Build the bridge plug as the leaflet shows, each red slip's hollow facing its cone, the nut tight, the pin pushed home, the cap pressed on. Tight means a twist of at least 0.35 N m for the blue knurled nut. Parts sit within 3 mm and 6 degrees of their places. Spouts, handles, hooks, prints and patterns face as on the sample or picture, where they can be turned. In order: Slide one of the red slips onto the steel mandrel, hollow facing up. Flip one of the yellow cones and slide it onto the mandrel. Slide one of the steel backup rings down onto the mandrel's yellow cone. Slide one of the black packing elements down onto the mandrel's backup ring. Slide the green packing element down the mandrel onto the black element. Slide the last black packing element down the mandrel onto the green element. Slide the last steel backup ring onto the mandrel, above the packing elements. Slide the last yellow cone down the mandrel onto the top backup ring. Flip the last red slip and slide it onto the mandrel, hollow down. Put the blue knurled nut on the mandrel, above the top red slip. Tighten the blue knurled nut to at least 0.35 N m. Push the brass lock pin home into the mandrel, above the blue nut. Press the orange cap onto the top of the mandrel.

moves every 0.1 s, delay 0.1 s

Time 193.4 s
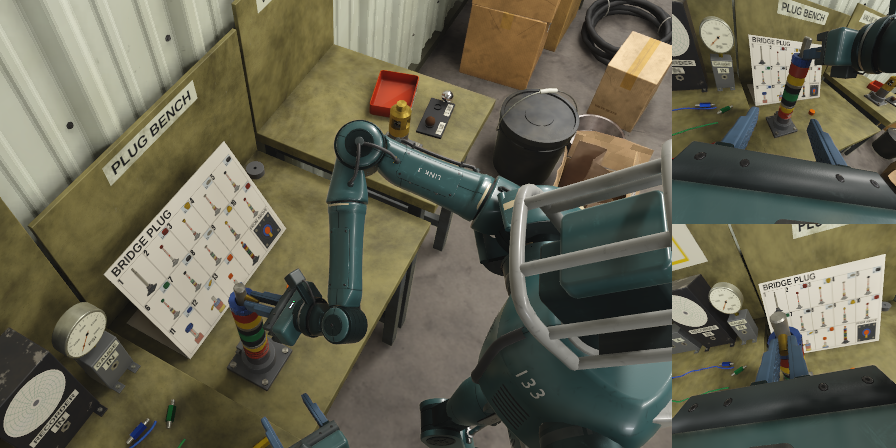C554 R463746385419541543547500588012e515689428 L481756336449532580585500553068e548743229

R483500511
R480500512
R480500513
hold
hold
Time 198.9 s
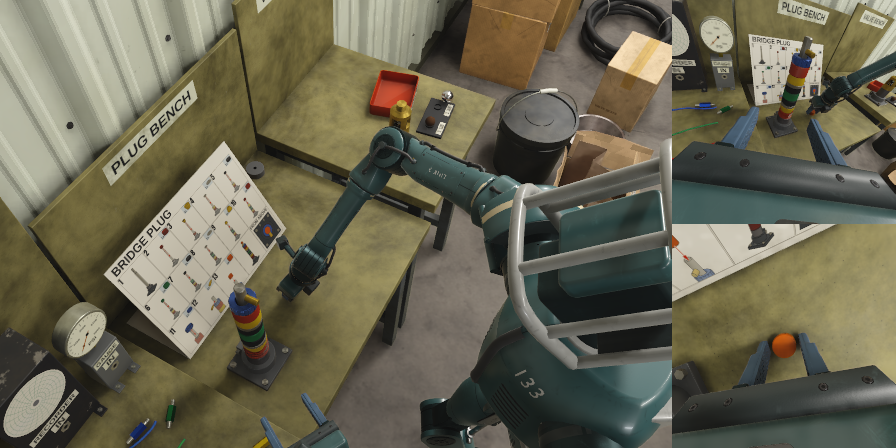C554 R475822433474594521563500578041e534718453 L480756336449532580585500553068e548743229

hold
hold
hold
R501500500500500500494
hold
R500500500
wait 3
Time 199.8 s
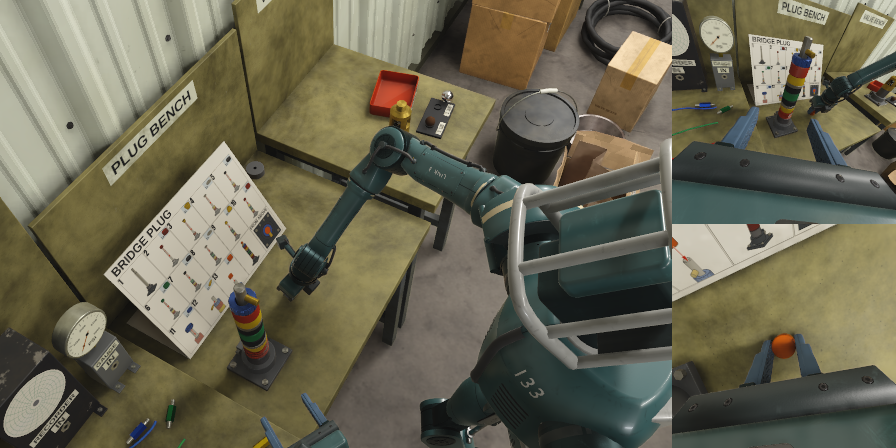C554 R475822433474594521563500578030e534718453 L480756336449532580585500553068e548743229

R500495500
R500487500
R500475499
R499466498500499500500
R498458494500495500500e507477510
R497454489500491500500
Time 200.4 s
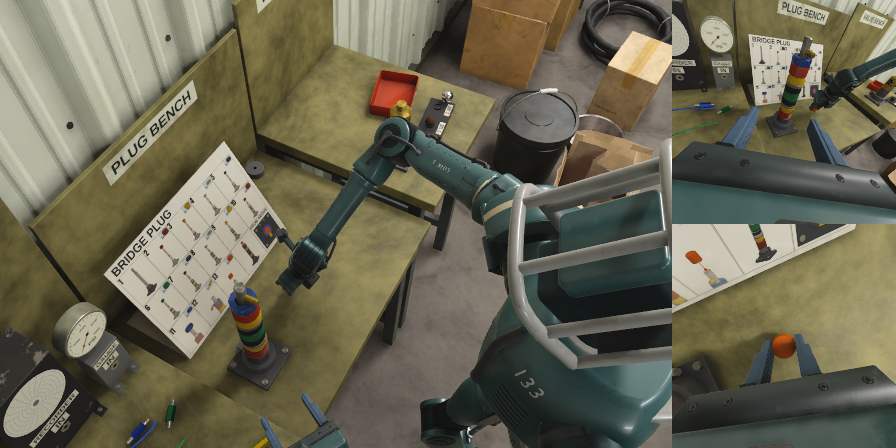C554 R475810433474594521562500579030e537711458 L480756336449532580585500553068e548743229

R497451484500487500500
R497451481500484500500
R497451479500483499500
R496451478499483499500
R496451478499482500500e506481503
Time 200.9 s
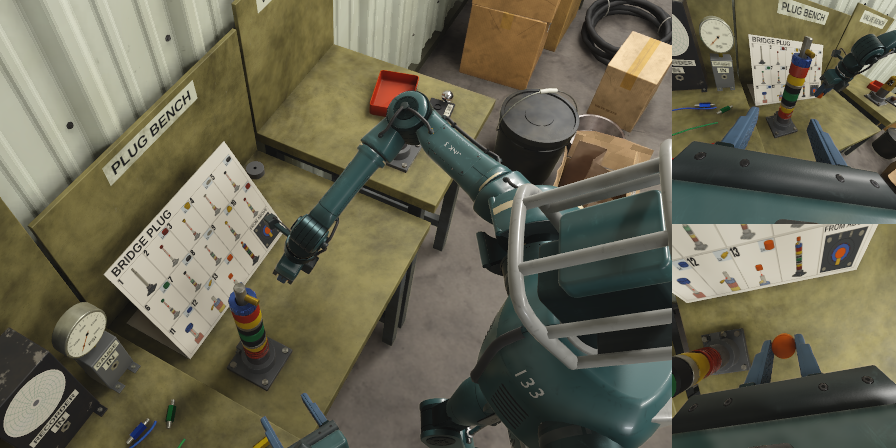C554 R473784424469594513539500592030e542701462 L480756336449532580585500553068e548743229

R496451478500482500500
R496452476500482500500
R495452474500482500500
R494454472500481500500
R493455471500481499500
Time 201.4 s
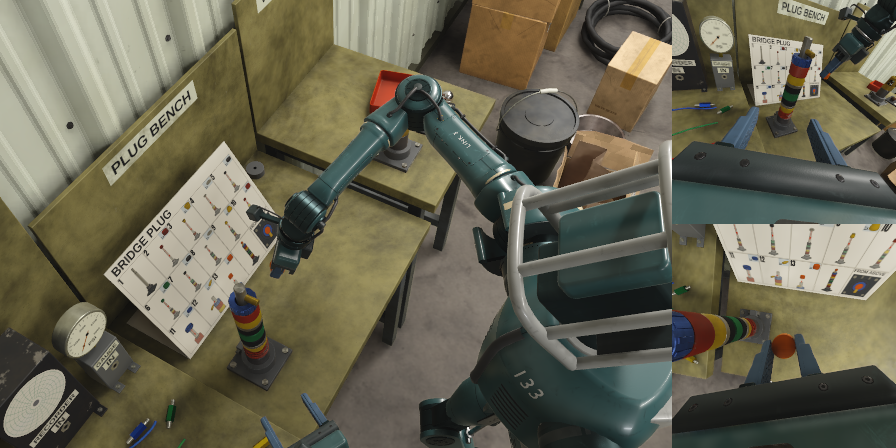C554 R471758411466594502507500600030e543692461 L480756336449532580585500553068e548743229

R492456469500482500500e488480488
R491458468500483500500
R491463469500484500500
R492469472499486500500
R494479480499490500500
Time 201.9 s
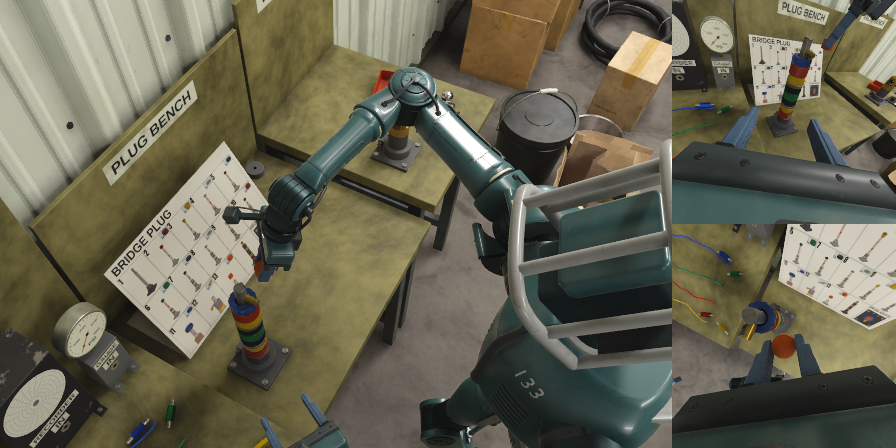C554 R467737395468594492475500597030e536684454 L480756336449532580585500553068e548743229

R496488488500494500500
R498495494
R499497497500499500500
hold
hold
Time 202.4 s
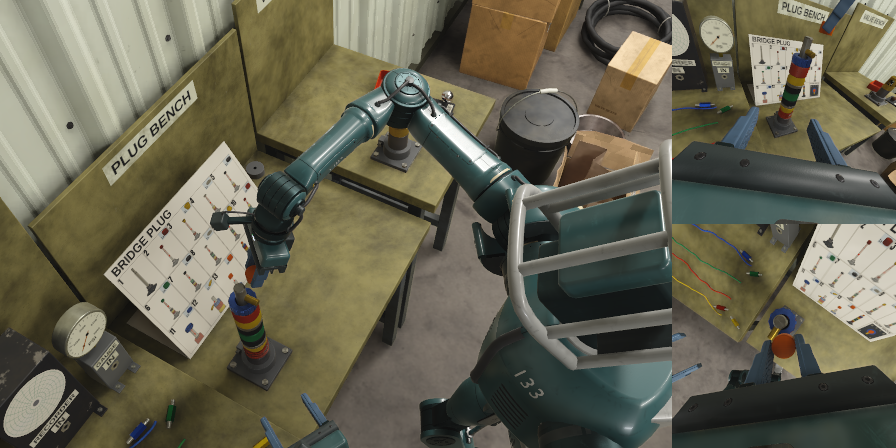C554 R466732390469594489467500594030e534682452 L480756336449532580585500553068e548743229

hold
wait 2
R496501499
R491502497
R484503494
R481505493501500500490
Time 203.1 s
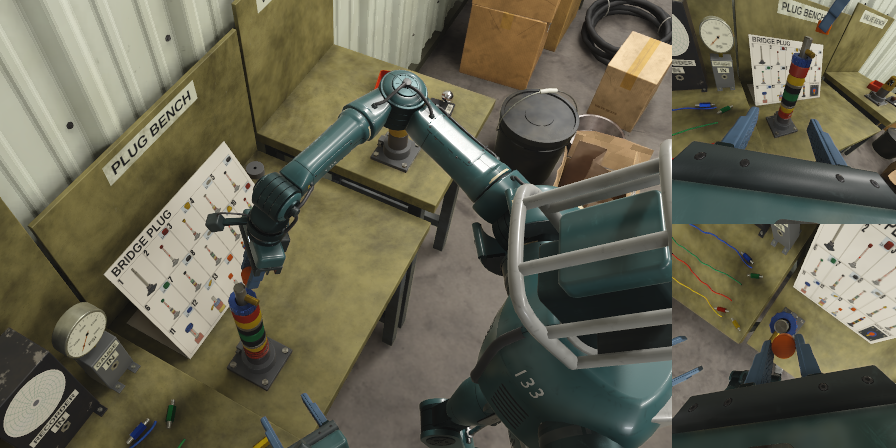C554 R462733389469594489467500594030e531683450 L480756336449532580585500553068e548743229

R486509494
R493512497500500500500
R498511500
R500509500
R500508500
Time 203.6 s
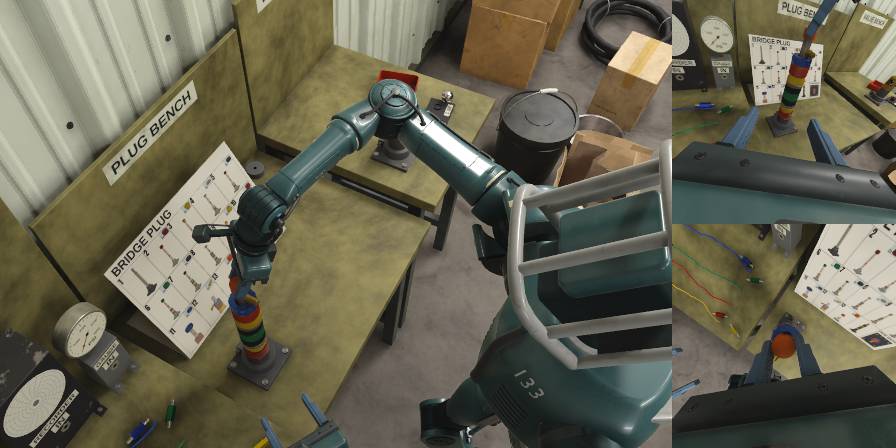C554 R458737387469594489467500594030e528684447 L480756336449532580585500553068e548743229

R500508500
R500504500
hold
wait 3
R500505500
R500509500
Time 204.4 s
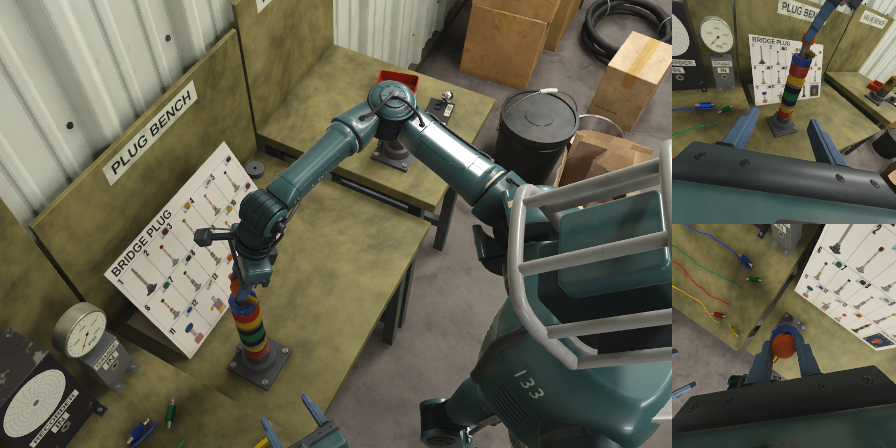C554 R458739387469594489467500594030e528685447 L480756336449532580585500553068e548743229

R501514501
R501519501
R500522501
R500526501
R500527501
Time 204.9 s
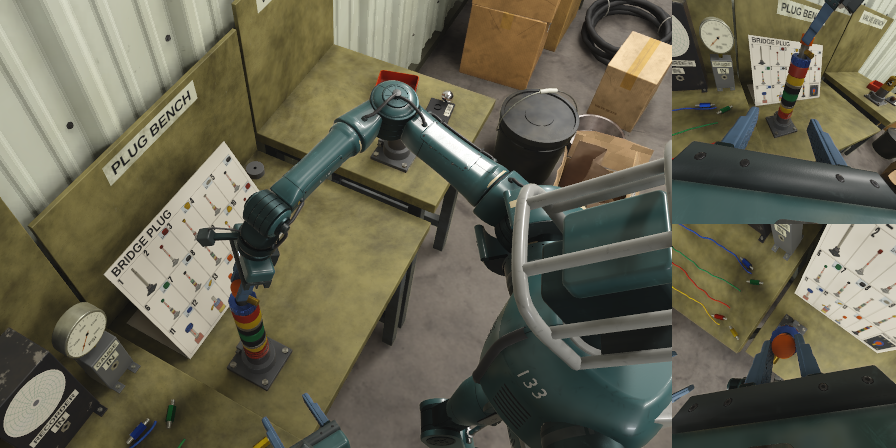C554 R458740387466593489467500595030e528686448 L481756336449532580585501553068e548743229

hold
hold
hold
R501522501e496502496
R501518501
R501511501
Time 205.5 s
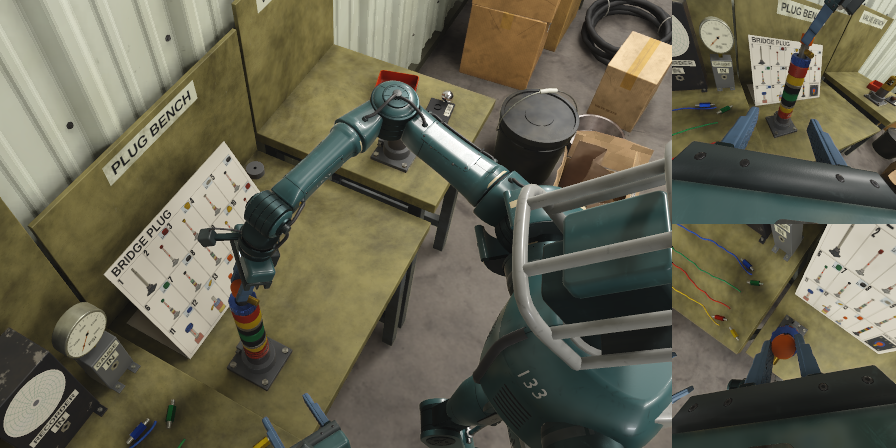C554 R458740387466593488467500595030e529685448 L481756336449532580585500553068e548743229

R500505501
R500501501
R500498500
hold
hold
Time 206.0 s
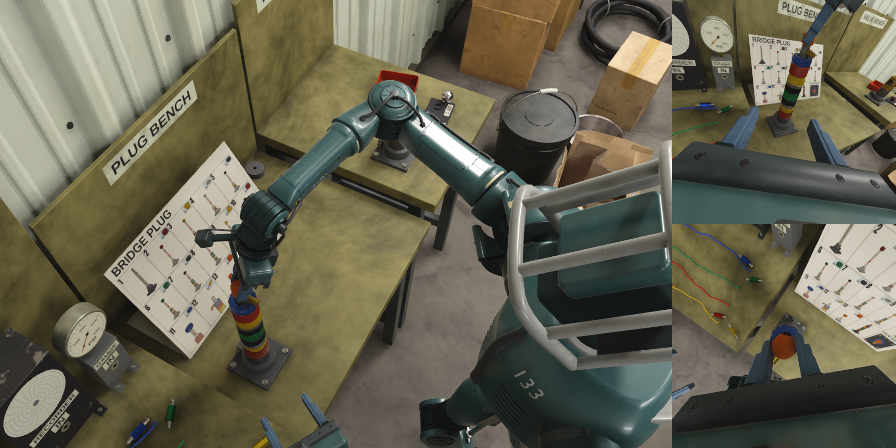C554 R458740387469594489467500594030e528685447 L480756336449532580585500553068e548743229

hold
R500499500
R500500500500500500515
hold
hold
hold
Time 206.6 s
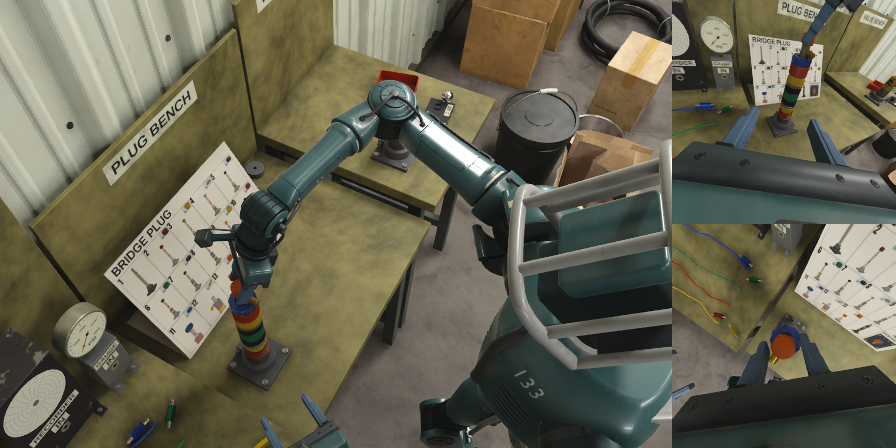C554 R458740387468594489467500594045e528685447 L480756336449532580585500553068e548743229

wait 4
R500501500
hold
R500501500
hold
hold
R500496500
R500490500500500500525
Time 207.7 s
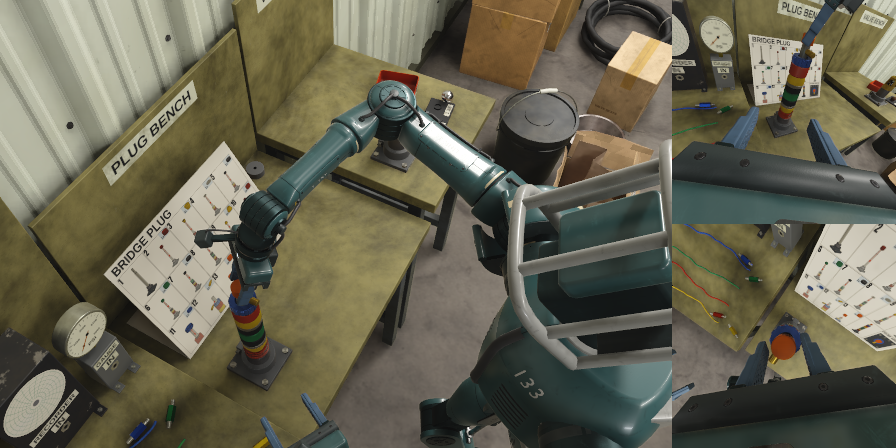C554 R458740387469594489467500594045e528685447 L480756336449532580585500553068e548743229

R501479501
R502470501
R503462501
R505457502
R506459502
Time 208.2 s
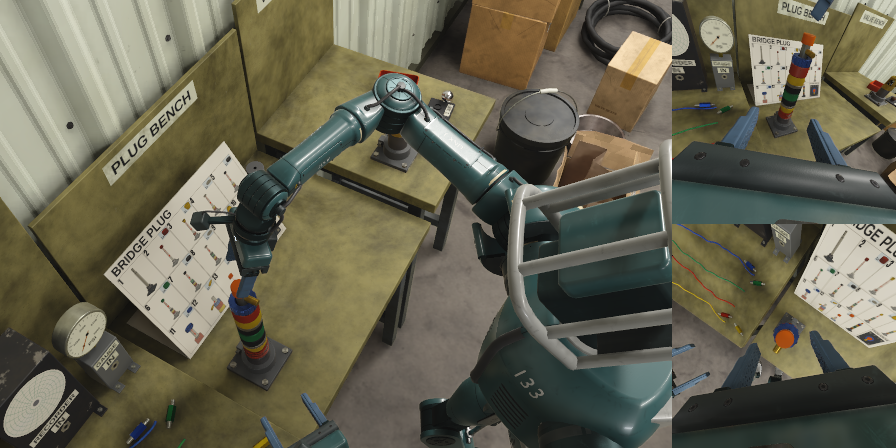C554 R460724388469594489467500594070e530679447 L480756336449532580585500553068e548743229

R506466502e506485499
R504477501
R502486501
R501493500
hold
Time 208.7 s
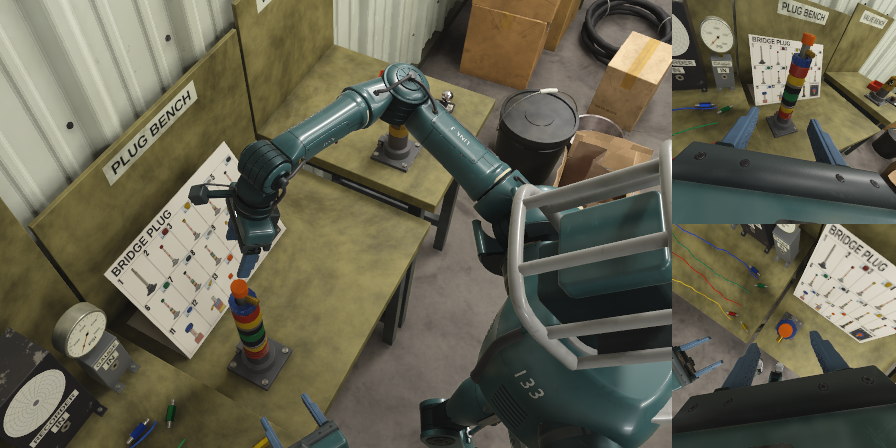C554 R462712389469594489467500594070e532675447 L480756336449532580585500553068e548743229

hold
hold
hold
hold
hold
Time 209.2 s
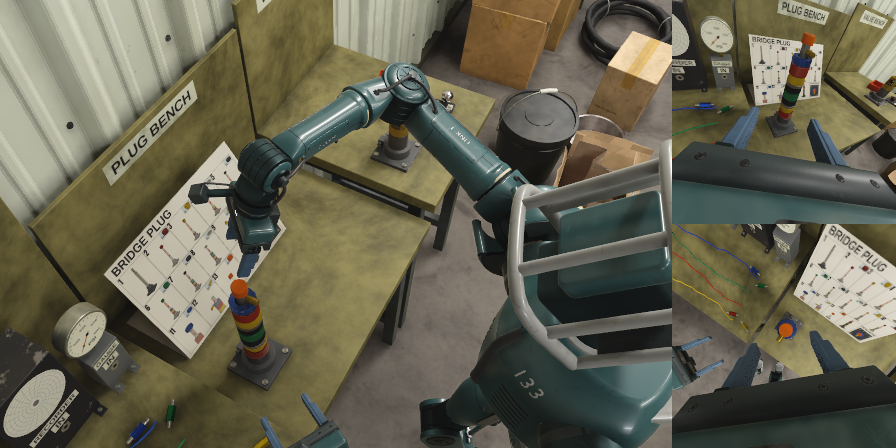C554 R462712388469594489467500594070e532675447 L480756336449532580585500553068e548743229

hold
hold
hold
hold
hold
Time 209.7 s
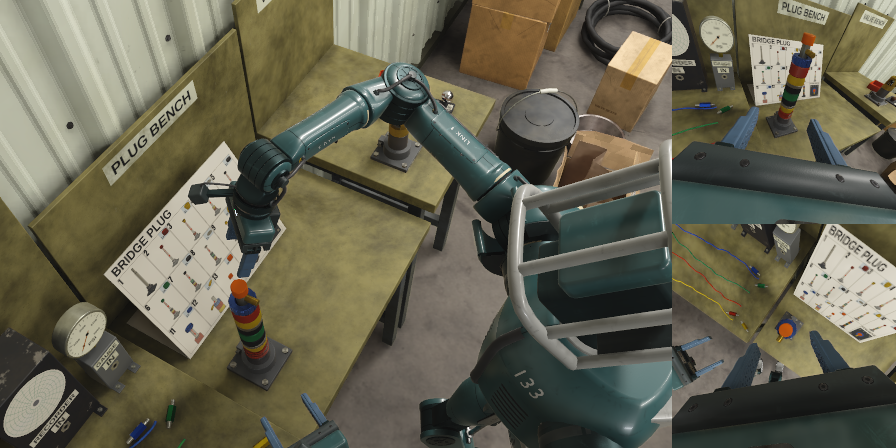C554 R462712388469594489467500594070e532675447 L480756336449532580585500553068e548743229

done
